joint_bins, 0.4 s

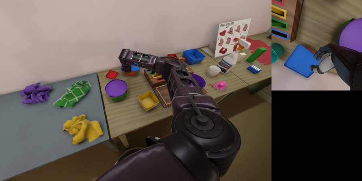R joints 64 47 -71 77 47 -73 -108, 617 -357 146, 73 -55 -41, -29 29 -91, 24, tips 13 21 104, 19 57 105, 5 57 105, -8 33 56, -18 33 50. Torso joints 695. Base. Head -36 53. Camera 111 -46 628, 48 -35 -80, -59 -81 0

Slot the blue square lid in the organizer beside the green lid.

128 131 127 130 132 129 116 74 128 128 128 128 128 128 128 128 128 128 128 128 128 128 128 128 128 128 128 128 128
